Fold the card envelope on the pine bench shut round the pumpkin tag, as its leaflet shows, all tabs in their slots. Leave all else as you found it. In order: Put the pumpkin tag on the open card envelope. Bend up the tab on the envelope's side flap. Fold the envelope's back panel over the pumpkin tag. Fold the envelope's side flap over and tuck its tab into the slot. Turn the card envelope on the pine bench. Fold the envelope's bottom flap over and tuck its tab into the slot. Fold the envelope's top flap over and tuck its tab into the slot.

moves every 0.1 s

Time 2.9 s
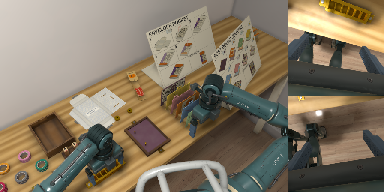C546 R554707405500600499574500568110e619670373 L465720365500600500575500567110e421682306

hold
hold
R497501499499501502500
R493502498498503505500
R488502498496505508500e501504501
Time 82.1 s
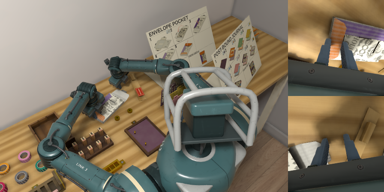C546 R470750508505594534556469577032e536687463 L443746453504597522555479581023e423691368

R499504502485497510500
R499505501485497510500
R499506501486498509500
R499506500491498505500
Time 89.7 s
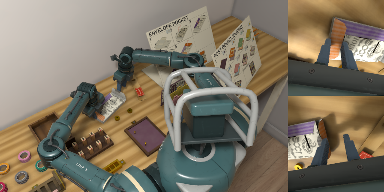C546 R469743493481598499553511584032e550685470 L443746453504597522555479581023e423691368

R490503486484497510500e504512504
R491505487484497510500
R491508488485497510500
R492511489486497509500
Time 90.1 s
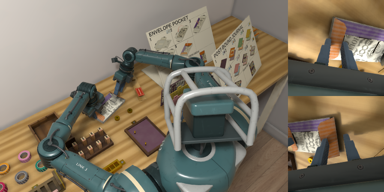C546 R465746488467591476545538581032e552691472 L443746453504597522555479581023e423691368

R494511492491499505500
R496509495
R498505497
hold
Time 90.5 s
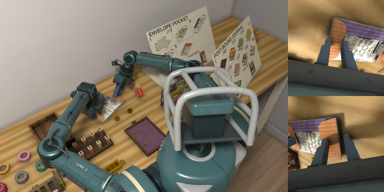C546 R464749486464589471544544579032e552695472 L443746453504597522555479581023e423691368

hold
hold
hold
R500501501500499500500
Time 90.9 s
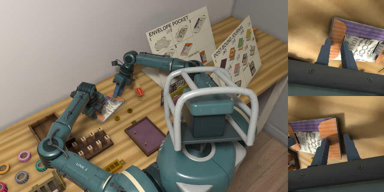C546 R464749486464589471544543579032e552695472 L443746453504597522555479581023e423691368

hold
R500501499
R500501496
R499501495501500499500
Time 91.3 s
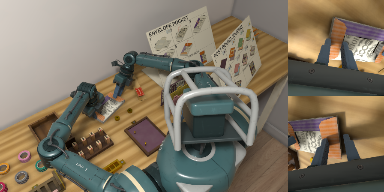C546 R464749485465589471543543579032e552695472 L443746453504597522555479581023e423691368

R498500495502501499500
R497499496503501498500
R497499497503500498500
R497500497502500499500
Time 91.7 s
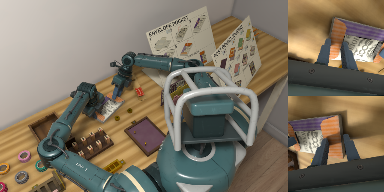C546 R463748483467591475545539581032e552694472 L443746453504597522555479581023e423691368

hold
hold
R500501500501500499500
R500501500503501498500
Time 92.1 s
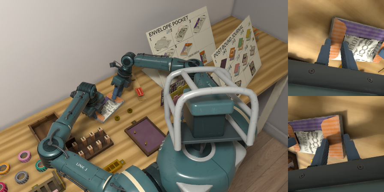C546 R463748483468592476546537581032e552693472 L443746453504597522555479581023e423691368

R499503500504501497500
R499504500504501497500
R499503500505501497500
R499502500505501497500
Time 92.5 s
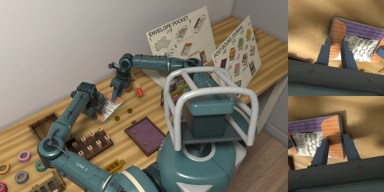C546 R463749482471594483548529583032e550692471 L443746453504597522555479581023e423691368

hold
R499502500
hold
hold
R500499501498499501500 L500504500
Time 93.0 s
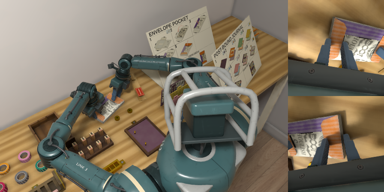C546 R463749482472595484549528583032e550691471 L443746453504597522555479581023e423691368

R502497503497499502500e505496501 L500502499
R503493505499500501500 L500499500
R503488505501501499500 L500494500
R502484504503501498500 L500487500
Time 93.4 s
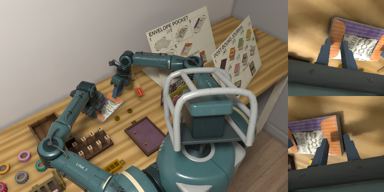C546 R464746484472595483549529582032e551689471 L443744453504598522555479581023e423691368

R502483504505501497500 L500483500
R502489502 L500488500
R501497500501500499500
L500500500
hold
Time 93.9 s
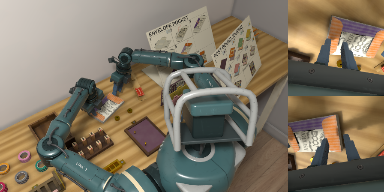C546 R464742485474596487550524583032e550686470 L443740453504597522555479581023e423689368

R500500500
hold
R500500500
R500499500
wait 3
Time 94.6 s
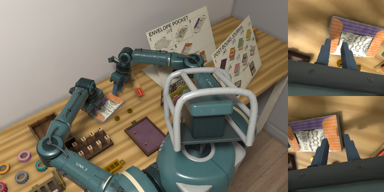C546 R464741485474596487550524583032e550685470 L443740453504597522555479581023e423689368

R501492502503500499540 L500491496498500501540
R502482504505501497540 L500481493496500502540e502485500
R503475504506501496540 L500475492495500503540
R503475505506501496538 L499474491494499504540
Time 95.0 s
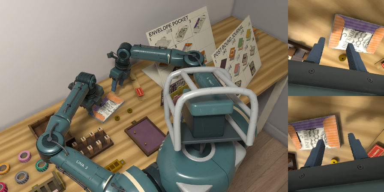C546 R465733486478597495551516584055e549681469 L443732450501599516555486582052e424684368

R503479505506501497500 L500478492495499503533
R502484504504501498500 L500484494497500502500
R501492502502501498500 L500492497498500501500
hold
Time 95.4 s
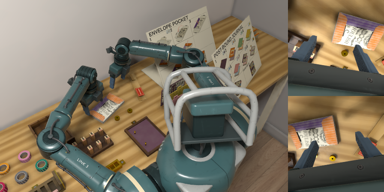C546 R466727488482598500553510584080e548676468 L443726448498599512555491583080e425680369

hold
hold
hold
hold
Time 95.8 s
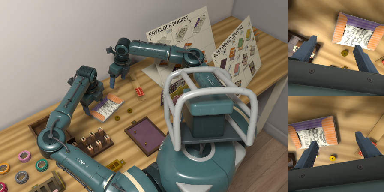C546 R466728488482598500553510584080e548676467 L443726448498599512555492583080e425680369

hold
hold
hold
hold
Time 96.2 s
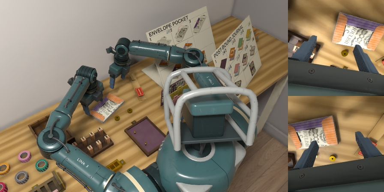C546 R466728488482598500553510584080e548676467 L443726448498599512555492583080e425680369

done
